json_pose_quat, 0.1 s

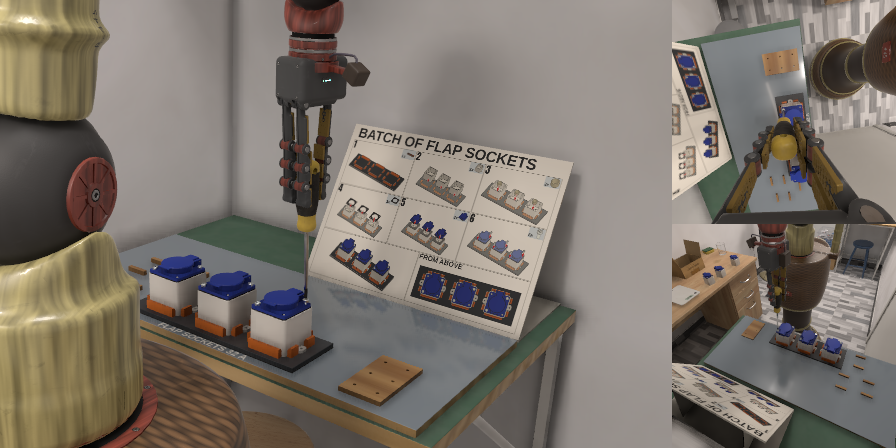R 555 123 257, 0 0 -100, -99 12 0, 31. Camera -309 -507 559, 79 53 -31, 57 -82 5
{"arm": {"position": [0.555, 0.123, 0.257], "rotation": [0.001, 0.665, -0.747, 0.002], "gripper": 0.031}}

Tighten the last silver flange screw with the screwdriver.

{"arm": {"position": [0.554, 0.122, 0.258], "rotation": [0.001, 0.828, -0.561, -0.001], "gripper": 0.022}}
